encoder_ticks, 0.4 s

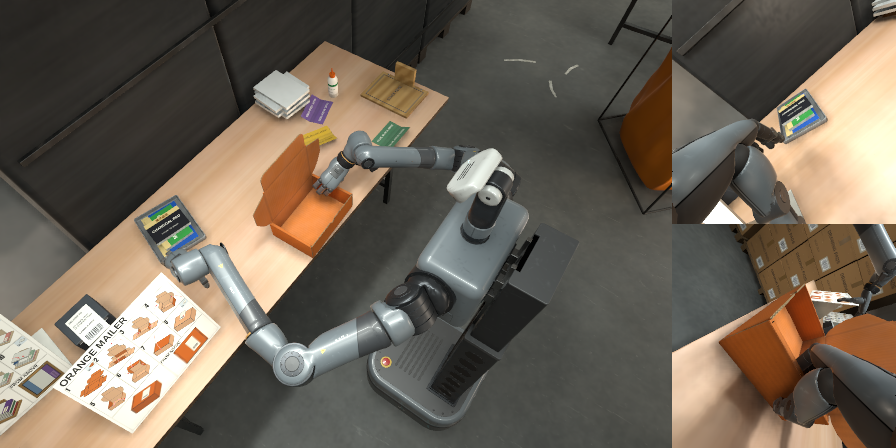R joints 26 43 -30 111 62 -62 -54, 583 -108 933, 46 0 -89, 0 100 0, 4, tips 16 37 123, 24 57 124, 6 58 124, -14 59 121. L joints 46 72 -36 86 72 -61 15, 679 414 1054, 1 0 -100, -99 10 -1, 96, tips 17 19 118, 29 -110 122, 6 -113 122, -19 -113 118. Torso joints 688. Base. Camera -25 598 2237, 32 -40 -86, -81 -58 -4
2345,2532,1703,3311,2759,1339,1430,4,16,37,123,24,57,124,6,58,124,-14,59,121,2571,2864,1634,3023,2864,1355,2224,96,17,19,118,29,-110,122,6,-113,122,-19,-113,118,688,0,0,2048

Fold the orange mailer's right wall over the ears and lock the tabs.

2347,2531,1703,3307,2761,1338,1429,0,19,54,117,23,45,120,6,55,122,-14,56,120,2574,2860,1631,3017,2863,1355,2221,96,17,19,118,30,-114,120,6,-113,121,-18,-112,118,688,95,-2,2015
